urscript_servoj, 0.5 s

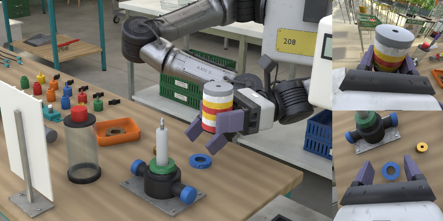R joints 81 32 -109 125 24 -107 -58, 487 -155 66, 73 -36 -57, -44 -90 0, 72. L joints 102 17 -122 93 -27 -42 -43, 664 -51 230, 78 -62 0, -62 -78 0, 56. Torso joints 284. Base. Camera 1366 242 582, -79 -45 -41, -49 87 0
servoj([1.4087, 0.5515, -1.9020, 2.1736, 0.4135, -1.8660, -1.0066]) # right
rq_move(61) # right
servoj([1.7809, 0.2916, -2.1369, 1.6252, -0.4662, -0.7322, -0.7566]) # left
rq_move(104) # left
set_torso([0.284])
set_base([0.000, 0.000, 0.0000])

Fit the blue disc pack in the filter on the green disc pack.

servoj([1.3479, 0.5413, -1.9455, 2.1107, 0.3416, -1.8190, -0.9821]) # right
servoj([1.7809, 0.2911, -2.1365, 1.6240, -0.4662, -0.7319, -0.7564]) # left
rq_move(114) # left
set_base([0.000, 0.000, -0.0002])
